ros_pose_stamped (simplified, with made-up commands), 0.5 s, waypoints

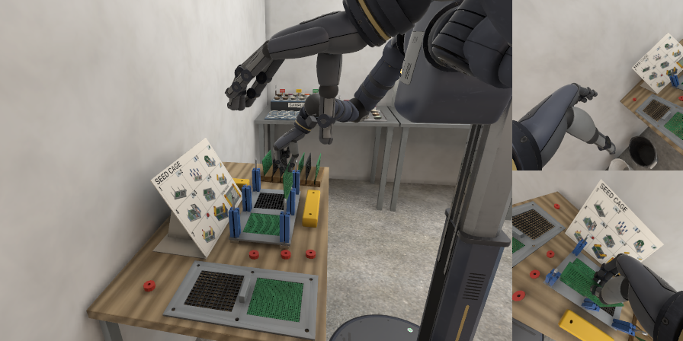R 426 -85 239, -10 3 -99, 99 9 -10, 0, tips 16 41 123, 21 56 124, 3 54 122, -10 40 66, -22 39 60. L 360 472 551, 29 -9 -95, -91 27 -30, 96, tips 15 12 123, 21 -106 124, 4 -106 125, -13 -107 122, -28 -104 102. Base. Camera 305 863 647, 22 -89 -40, -98 -22 -3
right_pose: {position: {x: 0.4257, y: -0.0847, z: 0.2387}, orientation: {x: -0.673, y: -0.737, z: 0.023, w: 0.046}}
right_gripper: {position: 0.0000}
right_thumb: {thumb_x: 0.0161, thumb_y: 0.0412, thumb_z: 0.1234}
right_index: {index_x: 0.0208, index_y: 0.0557, index_z: 0.1238}
right_middle: {middle_x: 0.0032, middle_y: 0.0538, middle_z: 0.1224}
right_ring: {ring_x: -0.0099, ring_y: 0.0401, ring_z: 0.0661}
right_little: {little_x: -0.0217, little_y: 0.0390, little_z: 0.0595}
left_pose: {position: {x: 0.3596, y: 0.4716, z: 0.5507}, orientation: {x: -0.590, y: 0.793, z: -0.125, w: 0.090}}
left_gripper: {position: 0.0960}
left_thumb: {thumb_x: 0.0150, thumb_y: 0.0120, thumb_z: 0.1231}
left_index: {index_x: 0.0211, index_y: -0.1057, index_z: 0.1242}
left_middle: {middle_x: 0.0040, middle_y: -0.1062, middle_z: 0.1253}
left_ring: {ring_x: -0.0126, ring_y: -0.1069, ring_z: 0.1216}
left_little: {little_x: -0.0282, little_y: -0.1044, little_z: 0.1022}
base: {forward: 0.0000, left: 0.0000, turn_left: 0.000}

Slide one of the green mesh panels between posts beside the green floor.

right_pose: {position: {x: 0.4224, y: -0.0797, z: 0.2209}, orientation: {x: -0.670, y: -0.741, z: 0.015, w: 0.043}}
right_thumb: {thumb_x: 0.0179, thumb_y: 0.0572, thumb_z: 0.1171}
right_index: {index_x: 0.0203, index_y: 0.0466, index_z: 0.1200}
right_middle: {middle_x: 0.0046, middle_y: 0.0472, middle_z: 0.1186}
right_ring: {ring_x: -0.0102, ring_y: 0.0401, ring_z: 0.0665}
right_little: {little_x: -0.0214, little_y: 0.0391, little_z: 0.0599}
left_pose: {position: {x: 0.3595, y: 0.4704, z: 0.5511}, orientation: {x: -0.590, y: 0.793, z: -0.124, w: 0.090}}
base: {forward: 0.0002, left: 0.0000, turn_left: 0.000}
